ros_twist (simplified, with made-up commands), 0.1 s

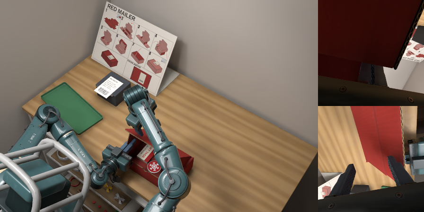R 521 34 1032, 25 0 -97, -97 -4 -25, 64. L 509 98 884, 100 8 -5, -9 100 -4, 2. Base. Camera -123 -514 2141, 51 39 -76, 62 -78 1

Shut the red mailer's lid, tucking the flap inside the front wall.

right_twist: {linear: {x: -0.054, y: -0.006, z: -0.096}, angular: {x: -0.03, y: 0.08, z: 0.03}}
right_gripper: {position: 0.064}
left_twist: {linear: {x: 0.000, y: 0.000, z: 0.000}, angular: {x: 0.00, y: 0.00, z: 0.00}}
left_gripper: {position: 0.004}
cmd_vel: {linear: {x: 0.000, y: 0.000}, angular: {z: 0.00}}
